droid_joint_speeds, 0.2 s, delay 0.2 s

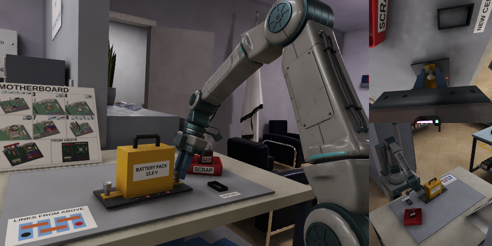R joints 20 23 15 103 15 57 78, 544 4 49, 1 31 -95, -100 3 0, 23. Torso joints 571. Base. Camera -85 383 289, 85 -52 -12, -52 -85 6

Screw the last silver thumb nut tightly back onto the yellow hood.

[0.00, 0.00, 0.00, 0.00, 0.00, 0.00, 0.01, 0.79, 0.000, 0.000, 0.000, 0.00]
